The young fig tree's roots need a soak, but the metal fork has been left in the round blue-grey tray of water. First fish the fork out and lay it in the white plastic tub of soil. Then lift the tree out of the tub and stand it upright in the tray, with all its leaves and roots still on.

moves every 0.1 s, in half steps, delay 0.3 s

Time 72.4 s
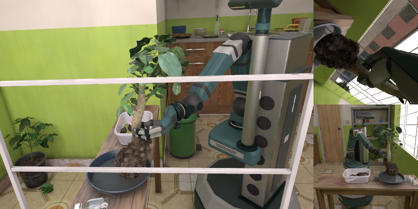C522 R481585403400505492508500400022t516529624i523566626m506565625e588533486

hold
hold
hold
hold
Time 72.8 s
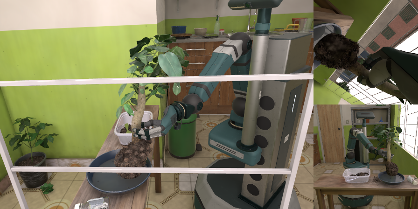C522 R481585403400505492508500400022t516529624i523566626m506565625e588533486

hold
Rt501524492i499486496
hold
hold
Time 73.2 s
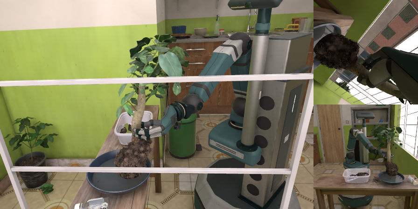C522 R481585403400505492508500400022t516529624i523566626m506565625e588533486

hold
hold
hold
hold
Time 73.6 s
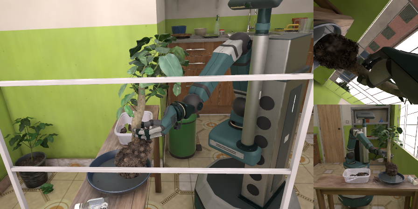C522 R481585403400505492508500400022t515529624i525565626m506565625e588533486

hold
hold
hold
hold
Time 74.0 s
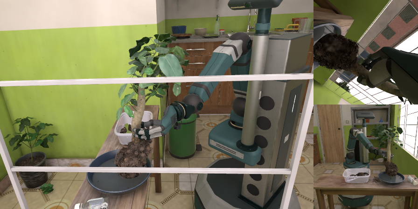C522 R481585403400505492508500400022t515528624i525565626m506565625e588533486

hold
hold
hold
hold
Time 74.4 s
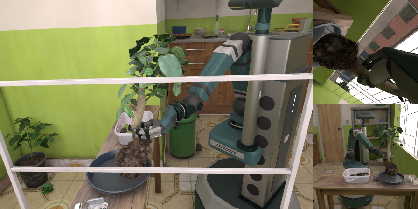C522 R481585403400505492508500400022t515528624i525565626m506565625e588533486

hold
hold
hold
hold
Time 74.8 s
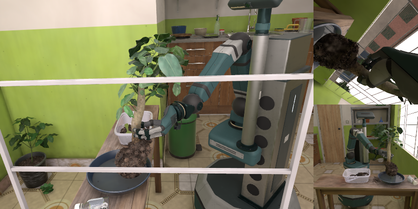C522 R481585403400505492508500400022t515528624i525565626m506565625e588533486

hold
hold
hold
hold
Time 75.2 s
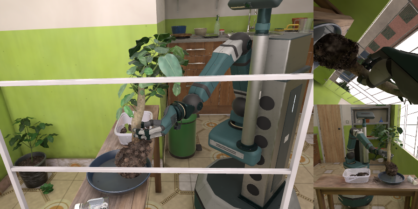C522 R481585403400505492508500400022t515528624i525565626m506565625e588533486

hold
hold
hold
hold
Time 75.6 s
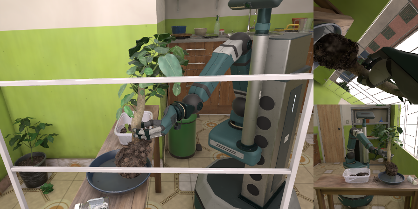C522 R481585403400505492508500400022t515528624i525565626m506565625e588533486

hold
hold
hold
Rt502525491m500487495
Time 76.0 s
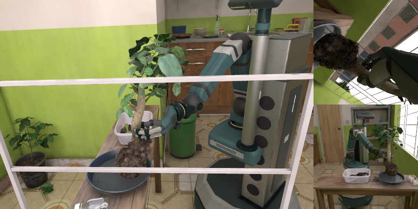C522 R481585403400505492508500400022t515528624i525565626m506565625e588533486

hold
hold
hold
hold
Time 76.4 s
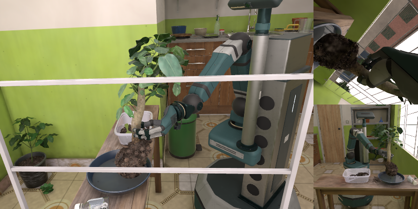C522 R481585403400505492508500400022t515528624i525565626m506565625e588533486

hold
hold
hold
hold
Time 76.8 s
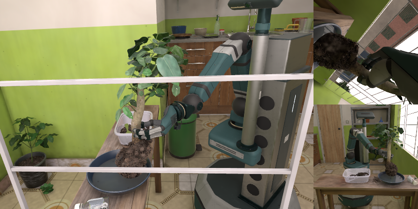C522 R481585403400505492508500400022t515529624i525565626m507566626e588533486

hold
hold
Rt503525491i497486495m498486494
hold
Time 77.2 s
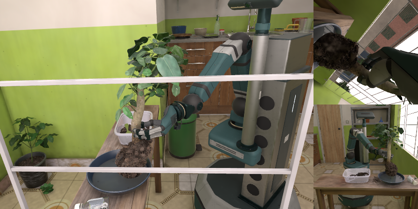C522 R481585403400505492508500400022t515529624i525565626m507566626e588533486

hold
hold
hold
hold
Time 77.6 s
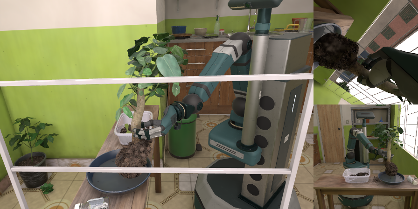C522 R481585403400505492508500400022t515529624i525565625m507565626e588533486

hold
hold
hold
hold
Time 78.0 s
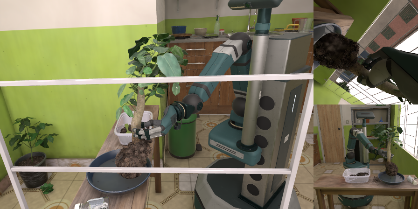C522 R481585403400505492508500400022t516529624i524565625m506565626e588533486

hold
hold
hold
hold
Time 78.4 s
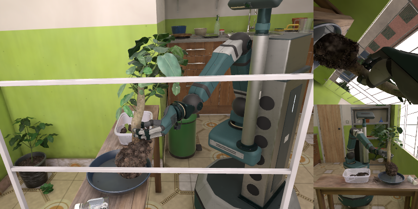C522 R481585403400505492508500400022t516529624i524565625m506565626e588533486

hold
hold
hold
hold
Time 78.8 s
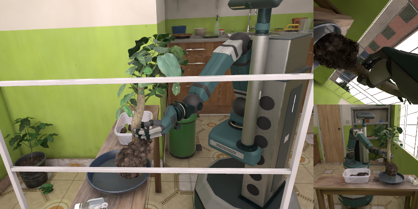C522 R481585403400505492508500400022t516529624i524565625m506565626e588533486

hold
hold
hold
hold
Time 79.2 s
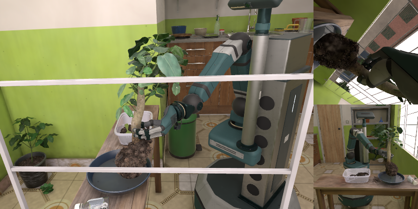C522 R481585403400505492508500400022t516529624i524565625m506565626e588533486

hold
hold
hold
hold
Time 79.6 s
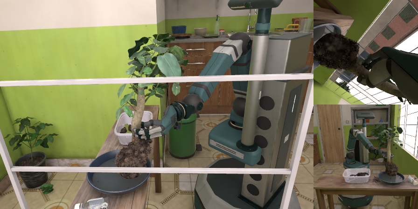C522 R481585403400505492508500400022t516529624i524565625m506565626e588533486

hold
hold
hold
hold
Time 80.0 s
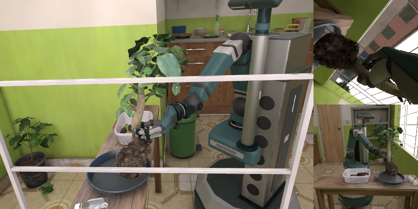C522 R481585403400505492508500400022t516529624i524565625m506565626e588533486

hold
hold
hold
R501504510
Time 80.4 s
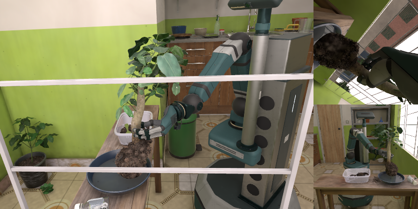C522 R481585403400505492508500400022t516529624i524565625m506565626e588533486

R504510518500502500500
R503514516
R501514510
R499514506
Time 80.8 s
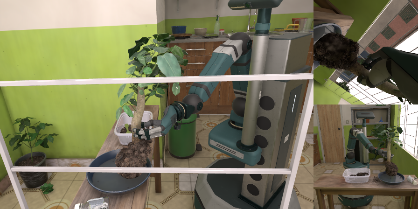C522 R481585404400505493507500400022t516529624i524565625m506565626e588533486

R500512504
R502510502
R504508502
R508504503
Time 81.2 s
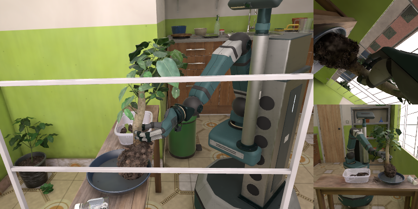C522 R482589406400506494507500400022t516529624i524565625m506565626e588533486

R510502505
R508502505
R508502503
R508502503
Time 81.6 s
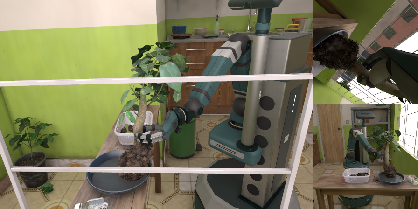C522 R483591406400506493507500400022t516529624i524565625m506565626e587534486

R508502503
R506502501
R504502502500500500500
hold
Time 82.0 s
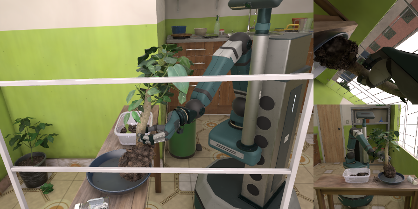C522 R484592407400505493507500400022t516528624i524565625m506565625e588533487

R500500500
hold
hold
hold
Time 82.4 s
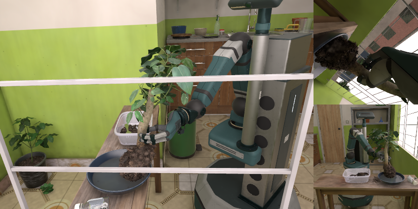C522 R485592407400505493507500400022t515528624i524565625m506565625e589533487

hold
hold
hold
hold
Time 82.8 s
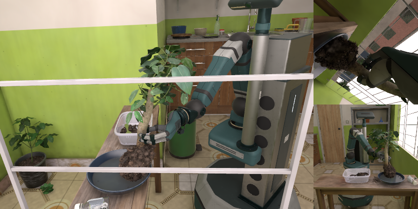C522 R485592407400505493507500400022t515528624i524565625m506565625e588533487

hold
hold
hold
hold
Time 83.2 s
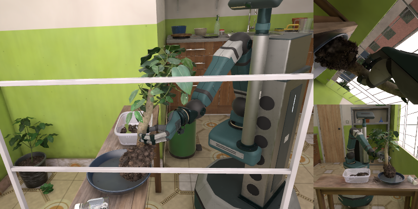C522 R485592407400505493507500400022t515528624i524565625m506565625e588533487

hold
hold
hold
hold
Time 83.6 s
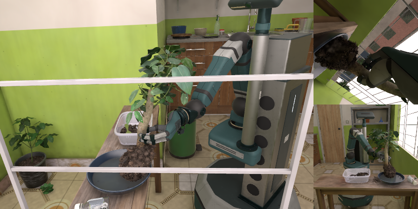C522 R485592407400505493507500400022t515528624i524565625m506565625e588533487

hold
hold
hold
hold
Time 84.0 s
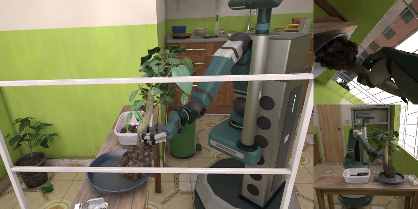C522 R485592407400505493507500400022t515528624i524565625m506565625e588533487

hold
hold
R500498500
hold
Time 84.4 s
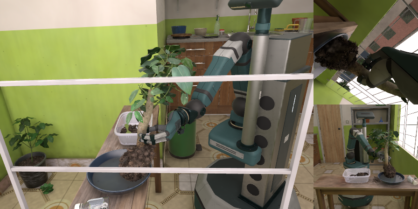C522 R485592407400505493507500400022t515528624i524565625m506565625e588533487

hold
hold
hold
R500500500t501514496i498492497m500493497
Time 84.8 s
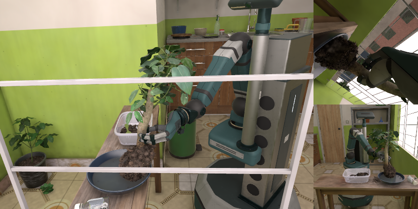C522 R485592407400505493507500400022t515528624i524565625m506565625e588533487

Rt500501500i500499500m500499500
Rt500498500i500502500m500502500
Rt500497500i500504500m500504500
Rt500492500i500509500m500509500
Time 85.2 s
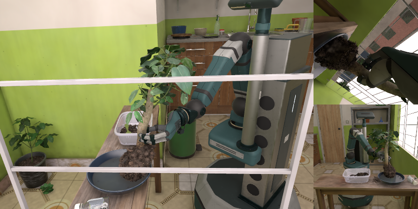C522 R485592407400505493507500400022t515528624i524565625m506565625e588533487

Rt500490500i500511500m500511500
Rt500493500i500507500
Ri500502500m500503500
Ri500499500m500499500
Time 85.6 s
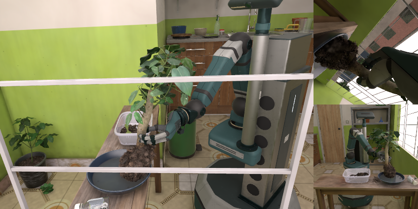C522 R485592407400505493507500400032t515524625i524571625m506571626e588533487

hold
hold
hold
hold
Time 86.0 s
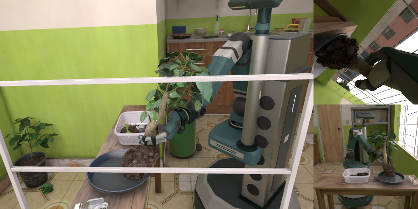C522 R485592407400505493507500400045t515517625i524577626m506578626e588533487

hold
hold
hold
hold
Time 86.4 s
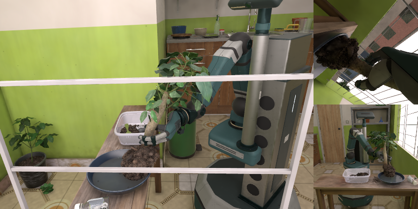C522 R485592407400505493507500400045t515517625i524577626m506577626e588533487

hold
hold
hold
hold
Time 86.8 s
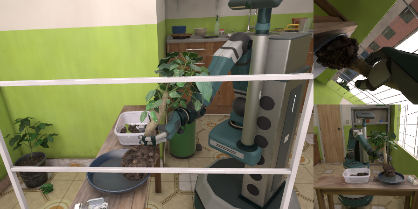C522 R485592407400505493507500400045t515517625i524577626m506577626e588533487

hold
hold
hold
hold
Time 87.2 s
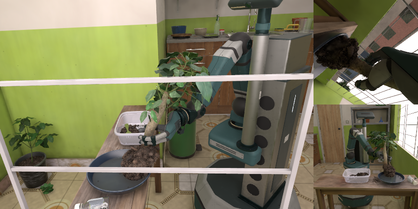C522 R485592407400505493507500400045t515517625i524577626m506577626e588533487

hold
hold
hold
hold
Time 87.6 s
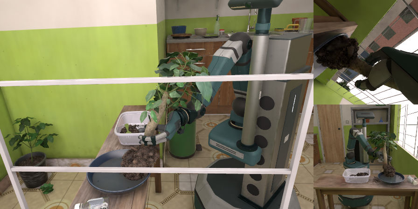C522 R485592407400505493507500400045t515517625i524577626m506577626e588533487

hold
hold
hold
hold
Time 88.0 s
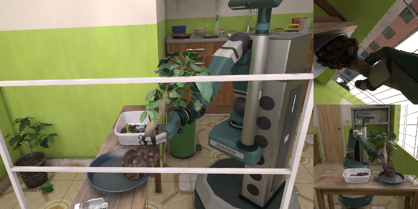C522 R485592407400505493507500400045t515517625i524577626m506577626e588533487

hold
hold
hold
hold
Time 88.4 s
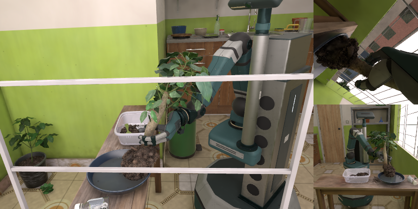C522 R485592407400505493507500400045t515517625i524577626m506577626e588533487

hold
hold
hold
hold
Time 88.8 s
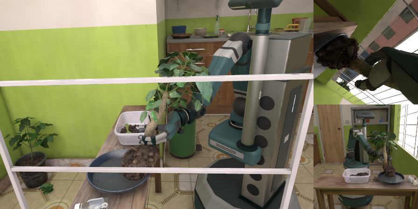C522 R485592407400505493507500400045t515517625i524577626m506577626e588533487

hold
hold
hold
hold
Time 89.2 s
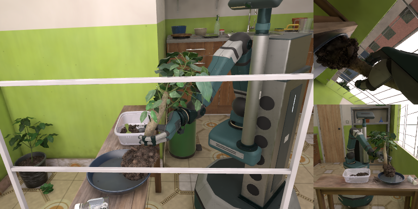C522 R485592407400505493507500400045t515517625i524577626m506577626e588533487

hold
hold
hold
hold
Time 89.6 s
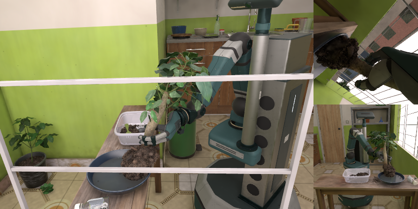C522 R485592407400505493507500400045t515517625i524577626m506577626e588533487

hold
hold
hold
hold
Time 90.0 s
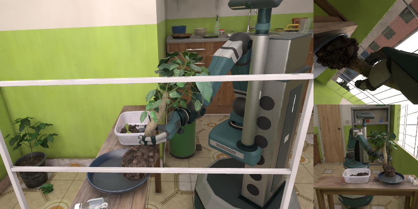C522 R485592407400505493507500400045t515517625i524577626m506577626e588533487

hold
hold
hold
hold
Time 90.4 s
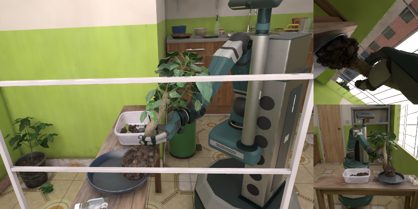C522 R485592407400505493507500400045t515517625i524577626m506577626e588533487

hold
hold
hold
hold
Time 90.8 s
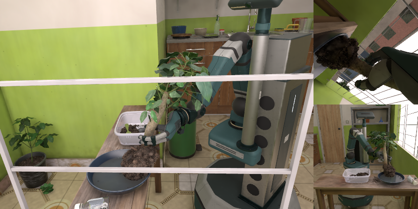C522 R485592407400505493507500400045t515517625i524577626m506577626e588533487

hold
hold
hold
hold
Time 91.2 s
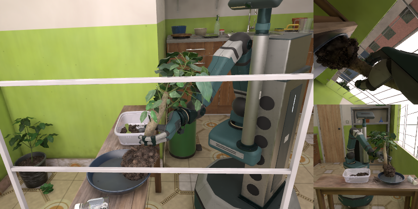C522 R485592407400505493507500400045t515517625i524577626m506577626e588533487

hold
hold
hold
hold
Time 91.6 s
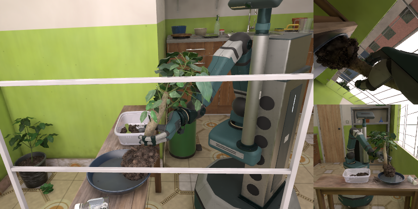C522 R485592407400505493507500400045t515517625i524577626m506577626e588533487

hold
hold
hold
hold
